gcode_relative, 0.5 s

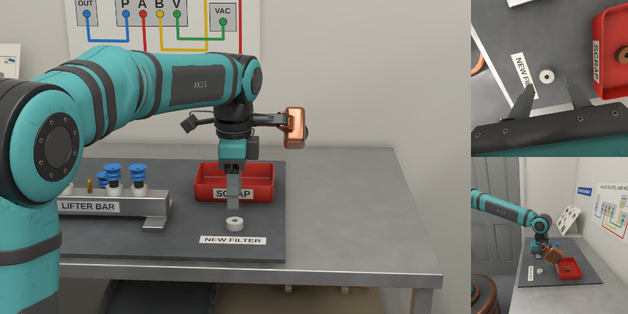R 704 10 74, 0 1 -100, 94 35 0, 55. Camera -323 -476 616, 84 39 -38, 42 -91 -1

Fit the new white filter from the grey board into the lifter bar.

G91 G1 X-2.3 Y-1.7 Z-9.2
